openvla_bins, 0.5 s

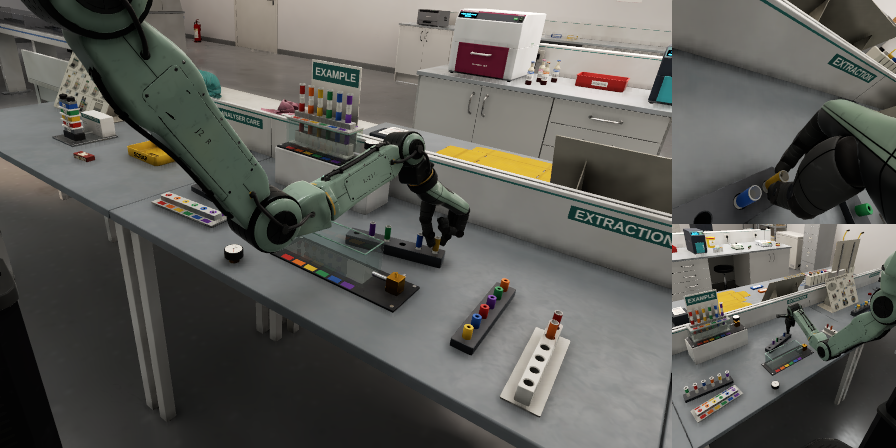R 239 37 1112, -6 89 45, 97 -6 24, 1, tips 19 42 149, 22 71 150, 8 52 86, -13 48 77. Base. Camera 587, 5 -89 -45

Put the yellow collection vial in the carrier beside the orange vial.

129 108 117 128 128 128 1 128 128 128 128 128 128 128 128 127 128 129 127 128 128 128
